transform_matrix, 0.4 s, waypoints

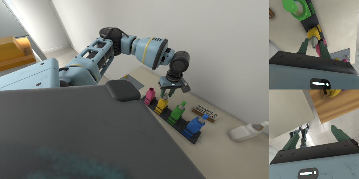R 352 -363 251, 0 -1 -100, 0 -100 1, 110. L 460 257 165, -1 1 -100, -90 44 1, 38. Base. Head 58 47. Camera 133 68 560, 36 59 -73, 85 -52 0
right matrix: 1.000 0.000 0.003 0.352 0.000 -1.000 -0.006 -0.363 0.003 0.006 -1.000 0.251; gripper: 0.110
left matrix: -0.439 -0.898 -0.008 0.460 -0.898 0.439 0.006 0.257 -0.002 0.010 -1.000 0.165; gripper: 0.038
base: 0.000 0.000 0.000
head: 1.020 0.812

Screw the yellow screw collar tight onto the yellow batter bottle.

left matrix: -0.387 -0.922 -0.006 0.442 -0.922 0.387 0.005 0.300 -0.002 0.007 -1.000 0.211; gripper: 0.054
